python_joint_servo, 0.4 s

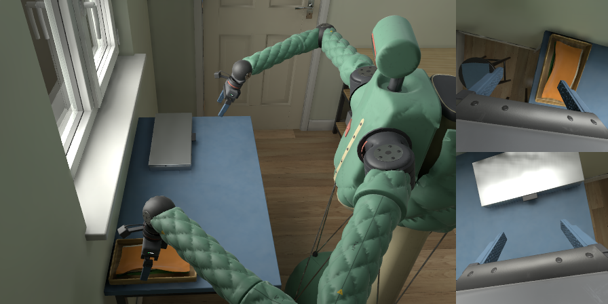R joints 78 79 -85 127 67 -65 41, 666 -403 206, 43 9 -90, 20 -98 0, 109. L joints 73 71 -74 110 73 -81 50, 748 474 213, 26 5 -96, 20 -98 0, 110. Torso joints 634. Base. Camera 427 1175 1217, 10 -77 -63, -99 -14 2
right.servo_j([1.357, 1.378, -1.484, 2.212, 1.166, -1.131, 0.712])
right.gripper.move(0.109)
left.servo_j([1.271, 1.244, -1.298, 1.923, 1.271, -1.414, 0.877])
left.gripper.move(0.110)
torso.move(0.634)
base.move(0.000, 0.000, 0.000)

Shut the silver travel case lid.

right.servo_j([1.364, 1.378, -1.477, 2.214, 1.188, -1.154, 0.706])
